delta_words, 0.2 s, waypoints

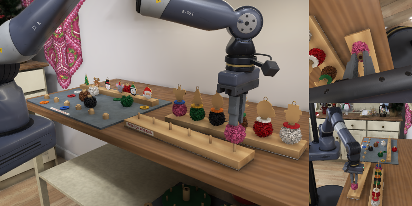R 191 236 629, -1 100 1, -71 0 -70, 14. Base. Camera 348, -1 29 96, 100 3 0

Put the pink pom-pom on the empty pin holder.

R right 1 down 11 near 1 tipaway 0 close 1 B500500500
